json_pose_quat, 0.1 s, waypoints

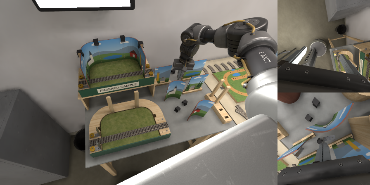R 578 -507 158, 1 1 -100, 42 91 1, 1. L 331 400 498, 0 -1 -100, 82 -57 0, 110. Base. Head -23 52. Camera 120 -30 767, 57 -24 -79, -39 -92 0
{"right": {"position": [0.578, -0.507, 0.158], "rotation": [0.002, 0.216, 0.976, 0.005], "gripper": 0.001}, "left": {"position": [0.331, 0.400, 0.498], "rotation": [0.002, 0.887, 0.462, -0.001], "gripper": 0.110}, "base": [0.000, 0.000, 0.000], "head": [-0.403, 0.907]}

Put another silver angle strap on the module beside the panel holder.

{"right": {"position": [0.578, -0.508, 0.158], "rotation": [0.005, 0.218, 0.976, 0.004], "gripper": 0.000}, "left": {"position": [0.331, 0.401, 0.497], "rotation": [0.001, 0.887, 0.462, -0.003]}, "base": [0.000, 0.000, 0.001], "head": [-0.386, 0.907]}
